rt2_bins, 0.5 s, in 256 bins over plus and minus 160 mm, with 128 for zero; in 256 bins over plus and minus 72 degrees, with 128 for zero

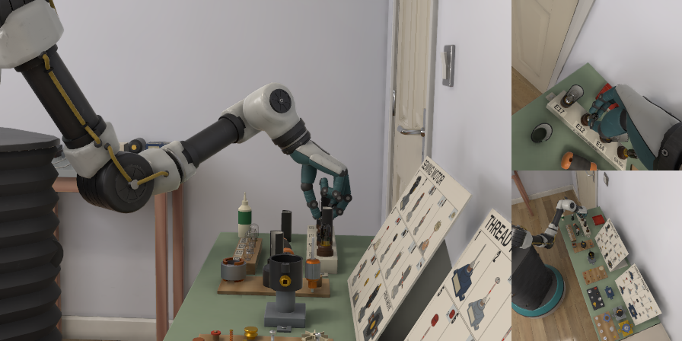R 592 -293 73, 0 0 -100, 81 -59 0, 9, tips 16 35 124, 24 59 126, 6 59 125, -10 40 61, -21 40 55. Base. Camera -418 -1202 357, 67 73 -15, 74 -68 1

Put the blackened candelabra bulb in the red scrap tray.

0 128 127 129 129 128 223 255 128 128 128 128 128 128 128 128 128 128 129 125 127 128 126 128 128 128
